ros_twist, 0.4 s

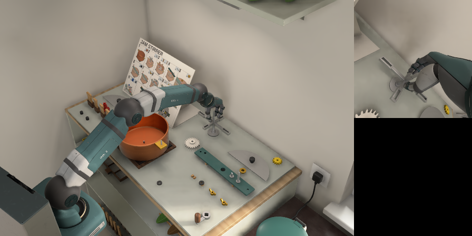R 809 -117 108, 0 0 -100, 99 -17 0, 31, tips 15 24 124, 24 70 125, 6 70 125. Base. Camera -388 -850 1270, 60 48 -64, 59 -80 -4

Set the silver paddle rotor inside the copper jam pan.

twist: {linear: {x: 0.000, y: 0.000, z: 0.000}, angular: {x: 0.00, y: 0.00, z: 0.00}}
gripper: {position: 0.020}
thumb: {thumb_x: 0.001, thumb_y: 0.016, thumb_z: 0.000}
index: {index_x: 0.000, index_y: -0.010, index_z: 0.000}
middle: {middle_x: 0.000, middle_y: -0.011, middle_z: 0.001}
cmd_vel: {linear: {x: 0.000, y: 0.000}, angular: {z: 0.000}}
